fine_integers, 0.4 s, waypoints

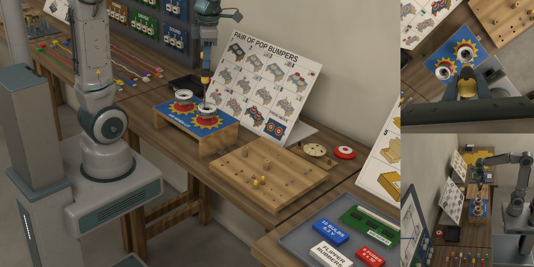R 396 -50 268, -2 3 -100, -58 -82 -2, 31. Base. Camera -474 -1009 821, 56 63 -53, 75 -66 1
39633,-5025,26770,-29696,9429,477,3091,0,0,0

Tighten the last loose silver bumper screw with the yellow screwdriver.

39483,-4893,26770,-22033,21784,214,2147,-1,5,2
